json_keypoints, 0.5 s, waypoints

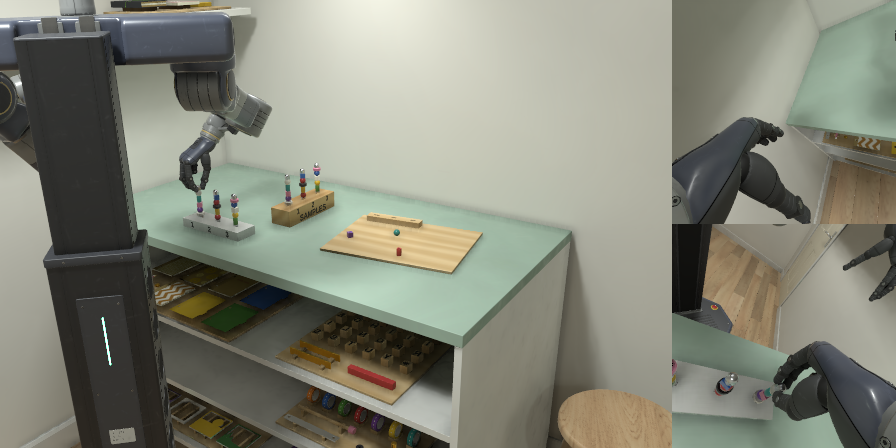R 577 -152 121, 0 0 -100, -43 90 0, 8, tips 15 36 124, 24 58 125, 7 59 125, -9 40 63, -21 39 57. L 495 182 246, 0 0 -100, -100 0 0, 96, tips 15 12 123, 21 -106 124, 4 -106 125, -13 -107 122, -28 -104 102. Base. Camera -1255 -245 683, 92 -15 -36, -17 -98 -2
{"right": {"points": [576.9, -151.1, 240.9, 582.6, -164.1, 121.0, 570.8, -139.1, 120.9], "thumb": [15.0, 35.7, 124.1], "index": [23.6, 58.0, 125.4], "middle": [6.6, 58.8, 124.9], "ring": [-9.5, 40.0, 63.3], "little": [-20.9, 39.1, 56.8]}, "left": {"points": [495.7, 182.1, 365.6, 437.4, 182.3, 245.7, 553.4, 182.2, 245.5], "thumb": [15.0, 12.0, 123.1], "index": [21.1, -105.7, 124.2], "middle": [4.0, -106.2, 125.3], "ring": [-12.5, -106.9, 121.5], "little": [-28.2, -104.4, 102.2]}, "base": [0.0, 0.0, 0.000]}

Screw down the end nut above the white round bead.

{"right": {"points": [575.1, -151.2, 240.9, 571.2, -161.4, 120.9, 579.0, -142.9, 120.8], "thumb": [16.4, 46.1, 121.0], "index": [22.5, 51.6, 123.4], "middle": [5.7, 53.9, 123.0], "ring": [-10.0, 40.4, 58.1], "little": [-20.8, 39.7, 52.8]}, "left": {"points": [495.6, 181.9, 365.8, 437.2, 182.0, 245.9, 553.2, 182.0, 245.6]}, "base": [0.1, 0.0, 0.000]}
